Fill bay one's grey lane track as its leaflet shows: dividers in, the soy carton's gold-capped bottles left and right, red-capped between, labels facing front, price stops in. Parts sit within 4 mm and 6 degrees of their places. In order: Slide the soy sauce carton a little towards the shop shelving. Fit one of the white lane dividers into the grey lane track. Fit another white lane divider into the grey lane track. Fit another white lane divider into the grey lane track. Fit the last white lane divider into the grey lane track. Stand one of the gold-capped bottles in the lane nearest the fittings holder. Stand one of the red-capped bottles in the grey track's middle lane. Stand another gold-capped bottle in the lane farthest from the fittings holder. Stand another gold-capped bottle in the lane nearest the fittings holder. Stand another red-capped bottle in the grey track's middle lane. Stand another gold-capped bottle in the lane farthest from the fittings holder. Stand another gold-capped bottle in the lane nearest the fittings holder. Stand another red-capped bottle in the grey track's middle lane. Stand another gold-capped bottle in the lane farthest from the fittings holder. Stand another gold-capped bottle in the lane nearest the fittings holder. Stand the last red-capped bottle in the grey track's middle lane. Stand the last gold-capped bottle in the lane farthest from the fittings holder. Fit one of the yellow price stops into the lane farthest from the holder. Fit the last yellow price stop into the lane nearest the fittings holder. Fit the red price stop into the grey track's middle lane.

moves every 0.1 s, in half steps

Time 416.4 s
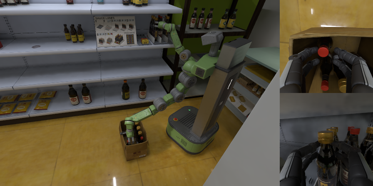C536 R545588703448500586586500552024t518480645i518519645m482531646r482469646e620646622 L485804472501600495471505596039t518528646i518472647m482473646r482527647e550710500

R504498499 Li500503499
hold
hold
Ri499461479m499449470r499551471
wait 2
R502500499t500515494i499477490m499468488r499532488 Lt500496500i500501500m500505500r500495500
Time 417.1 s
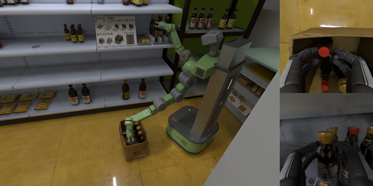C536 R545588703448500586586500552024t518480645i518519645m482531646r482469646e620647622 L485804472501600496471505596038t518528646i518473646m482473646r482527647e550710500

Rt500501500i500497500m500496500r500504500 Li500499500
Rt500499500i500501500m500501500r500499500 Lt500496500r500495500
R503500500t500499500i500501500m500501500r500499500 Lt500496500m500505500r500495500
Rt500499500i500501500m500501500r500499500 Lt500496500m500505500r500495500
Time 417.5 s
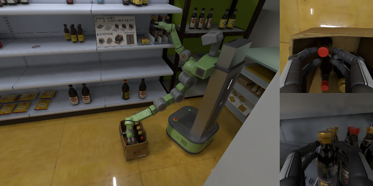C536 R545588703448499586586500552029t518478645i518522646m482534647r482467646e620647622 L485804472501600496471505596035t518523646i518471647m482478646r482522647e550710500

Rt500498500i500501500m500501500r500499500 Lt500496501m500505500r500495500
Rt500488501i500512500m500507500r500493500 Lt500496501i500501500m500505500r500495500
Rt500484501i500520500m500513500r500488500 Lt500496500m500505500r500495500
Ri500517500m500510500r500491500 Lt500494500m500505500r500495500
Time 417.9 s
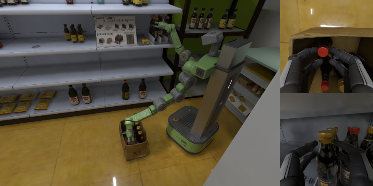C536 R545588703448500586586500552048t518468646i518532646m482540647r482461646e620647622 L485804472501600496471505596030t518517647i518471647m482484647r482516647e550710500

Ri500509500m500503500r500496500 Lt500494500i500501500m500505500r500495500
Rt500497501i500502501m500498500r500501501 Lt500495500m500505500r500494500
Rm500496500r500503501 Lt500495500m500505500r500494500
Rt500499500r500503500 Lt500494500m500505500r500494500
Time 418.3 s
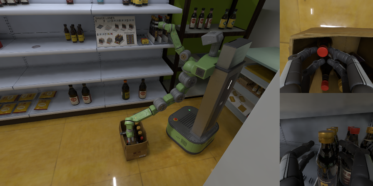C536 R545588703448500586586500552065t518460647i518541647m482542647r482458647e620647622 L485804472501600496471505596025t518511647i518470647m482490647r482509647e550710500

Lt500499500m500505500r500495500
Lt500497498i500506498m500504498r500496498
Rm500499500 Lt500489494i500520494m500515492r500484491
Lt500480490i500531489m500525485r500474484
Lt500478488i500535487m500529482r500471481
